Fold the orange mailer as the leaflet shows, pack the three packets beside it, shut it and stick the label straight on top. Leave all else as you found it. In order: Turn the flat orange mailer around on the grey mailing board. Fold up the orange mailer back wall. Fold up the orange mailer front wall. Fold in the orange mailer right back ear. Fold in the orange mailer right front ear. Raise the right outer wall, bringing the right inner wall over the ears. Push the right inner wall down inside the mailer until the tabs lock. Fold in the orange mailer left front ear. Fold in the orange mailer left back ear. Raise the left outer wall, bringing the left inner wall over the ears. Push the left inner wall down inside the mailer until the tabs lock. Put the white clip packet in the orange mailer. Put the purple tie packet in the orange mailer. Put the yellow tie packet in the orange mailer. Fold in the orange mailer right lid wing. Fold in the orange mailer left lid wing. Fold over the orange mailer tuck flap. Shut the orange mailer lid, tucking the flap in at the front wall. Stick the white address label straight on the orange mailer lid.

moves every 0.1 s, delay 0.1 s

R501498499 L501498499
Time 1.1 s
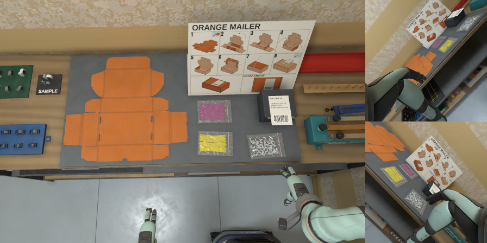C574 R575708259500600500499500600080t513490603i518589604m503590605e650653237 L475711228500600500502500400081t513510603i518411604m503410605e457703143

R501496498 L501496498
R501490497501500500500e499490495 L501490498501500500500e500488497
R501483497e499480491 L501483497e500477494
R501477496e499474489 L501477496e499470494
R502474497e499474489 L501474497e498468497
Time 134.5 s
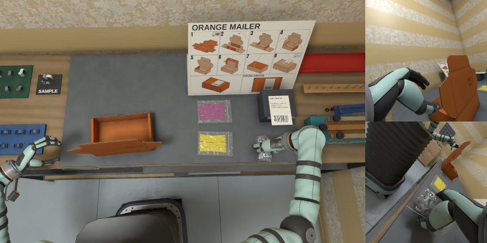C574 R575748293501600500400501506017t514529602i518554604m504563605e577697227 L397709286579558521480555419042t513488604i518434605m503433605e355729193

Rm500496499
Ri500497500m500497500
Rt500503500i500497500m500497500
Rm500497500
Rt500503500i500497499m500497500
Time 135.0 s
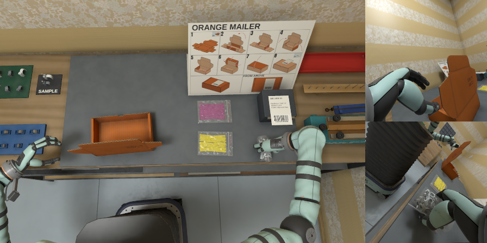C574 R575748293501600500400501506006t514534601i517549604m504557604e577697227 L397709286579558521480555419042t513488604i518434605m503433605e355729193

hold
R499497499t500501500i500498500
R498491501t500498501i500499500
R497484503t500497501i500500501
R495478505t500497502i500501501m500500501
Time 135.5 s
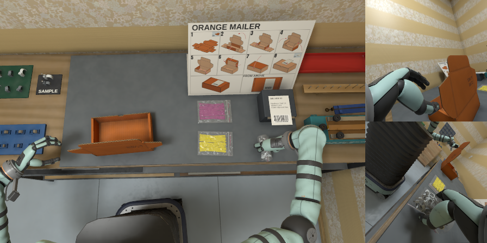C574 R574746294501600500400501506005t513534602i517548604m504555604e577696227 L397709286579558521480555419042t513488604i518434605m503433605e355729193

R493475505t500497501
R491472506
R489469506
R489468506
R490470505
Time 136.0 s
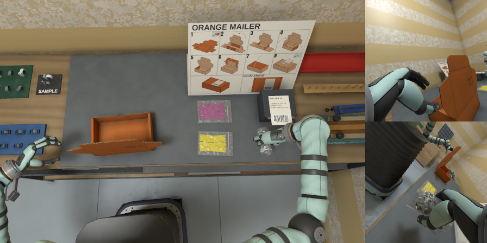C574 R570731298501600500400501506009t513530604i517549605m504555605e580690228 L397709286579558521480555419042t513488604i518434605m503433605e355729193

R494482503t500499501
R497493500
hold
hold
hold
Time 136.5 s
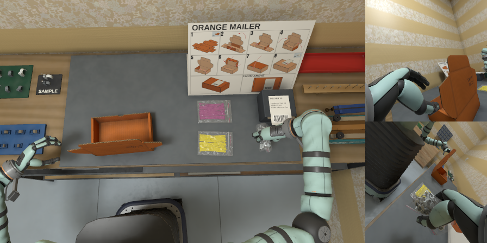C574 R568725299501600500400501506011t513529605i517549605m504555605e581685229 L397709286579558521480555419042t513488604i518434605m503433605e355729193

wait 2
R478486502499499501500
R457473504498499501500e499494509
R449469504497499501500
R448469504497498502500
R448470504497498502500
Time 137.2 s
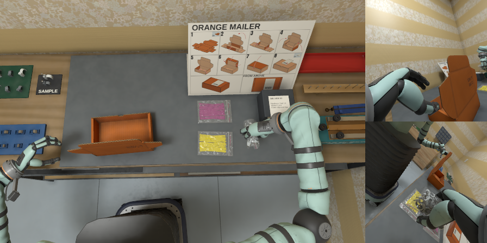C574 R553717301500600497400500504011t513529605i517549605m504555605e581683232 L397709286579558521480555419042t513488604i518434605m503433605e355728193

R448471504497498502500
R446474504497498503500
R444479504498498503500
R443486504498499502500e481508531
R442491505497499502500
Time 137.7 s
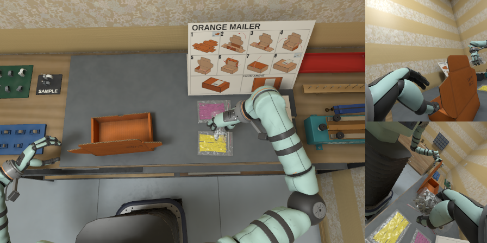C574 R524704303498600492400498500011t513529605i517549605m504555605e576679246 L397709286579558521480555419042t513488604i518434605m503433605e355728193

R441493505497498503500
R441495505497498503500
R441499505497498502500
R442504504497498502500
R443512504497499503500e460519525
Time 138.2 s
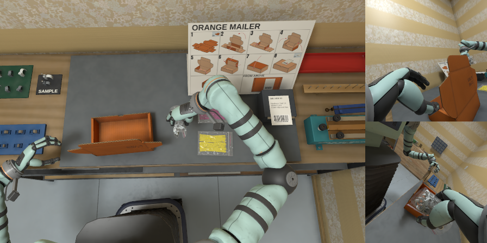C574 R493701306496599485400495497011t513529605i517549605m504555605e561683264 L397709286579558521480555419042t513488604i518434605m503433605e355728193

R444517504498499503500e458522520
R445520504498498502500e457519517
R446522504498498502500e456517514
R448526503498499502500e456517510
R452529501498499502500e458518505
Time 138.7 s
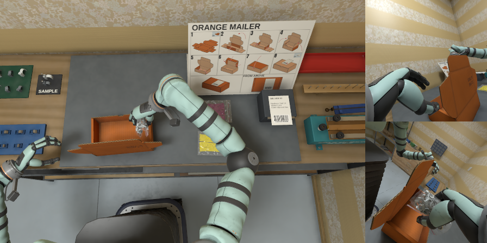C574 R462711309493597479401491494011t513529605i517549605m504555605e539692275 L397709286579558521480555419042t513488604i518434605m503433605e355728193

R462536497
R473542494
R484541494
R493537496
R498533497
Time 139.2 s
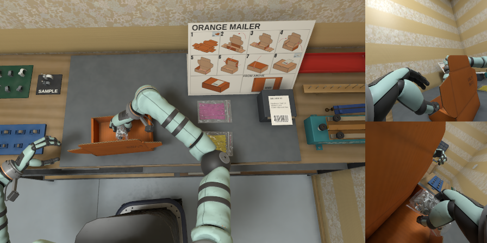C574 R443732308492597477401490493011t513529605i517549605m504555605e522703273 L396709286579558521481555419042t513488604i518434605m503433605e355728193

R500529499
R501517499
hold
hold
hold
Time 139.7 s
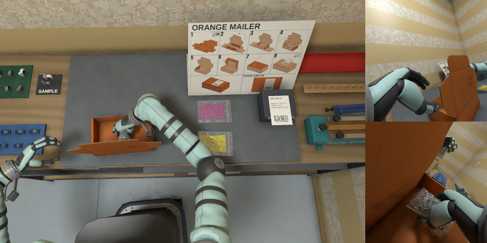C574 R443745308491597477401490493011t513529605i517549605m504555605e520708270 L396709286579558521481555419042t513488604i518434605m503433605e355728193

hold
hold
R501498500
R502498500
hold
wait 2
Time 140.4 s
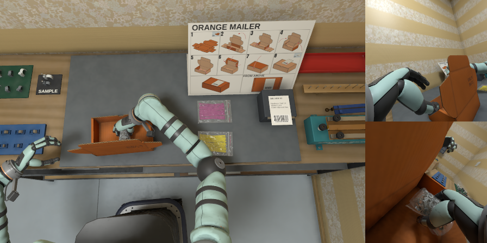C574 R443744308491597477401490493011t513529605i517549605m504555605e520708270 L397709286579558521481555419042t513488604i518434605m503433605e355728193

Rt499495501i500506501m500505501
Rt498473501i501529500m499527499
Rt500452492i500548492m500544492
Rt500453488i500549485m500546486
Rt500467485
Rt500482488
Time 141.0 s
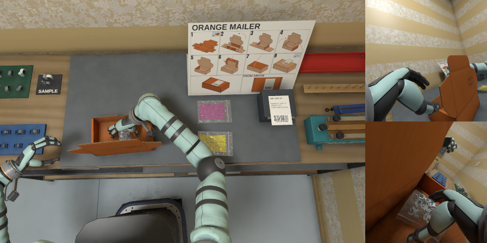C574 R443744308491597477401490493080t512487601i518594600m503596600e520708270 L397709286579558521481555419042t513488604i518434605m503433605e355728193

Ri500506495m500505496
hold
hold
hold
R502481501
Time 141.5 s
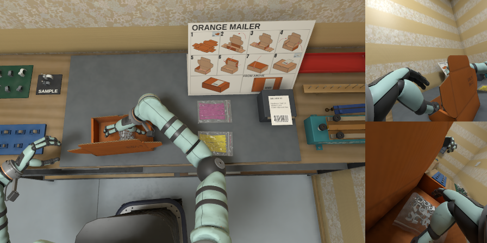C574 R443744308491597477401490493080t512469590i518610590m503610591e520708270 L397709286579558521481555419042t513488604i518434605m503433605e355728193

R504462504
R512453507
R522453509
R538464511501500499500
R551479513503501499500
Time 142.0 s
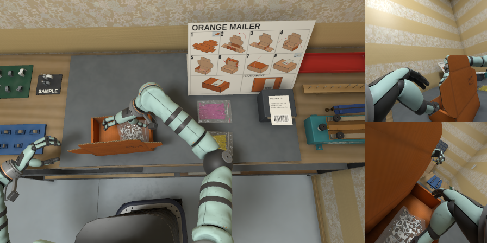C574 R448726311492597477401490493080t512469589i518610589m503610591e526699275 L396709286579558521481555419042t513488604i518434605m503433605e355728193

R558493513504501499500e533495491
R560502513504501498500e530499488
R560506513505501497500
R560506514505502497500
R559505514505502498500
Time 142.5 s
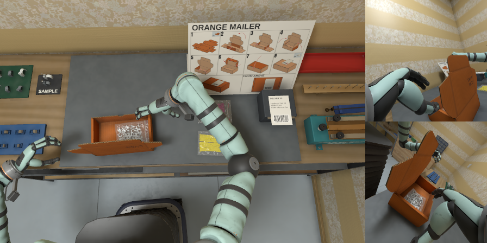C574 R479723319494599485400493495080t512469589i518610589m503610591e544696270 L397709286579558521480555419042t513488604i518434605m503433605e355728193

R560506513505501498500
R560506513505501497500
R559506513505502497500
R558508513505502497500
R555514512505501497500
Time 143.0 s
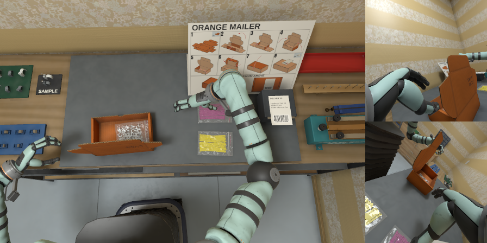C574 R512727327497600495400497498080t512469589i518610589m503610591e556692264 L397709286579558521480555419042t513488604i518434605m503433605e355728193

R539530508503501498500
R520543504502501498500
R507531501
R501511500
R499500499
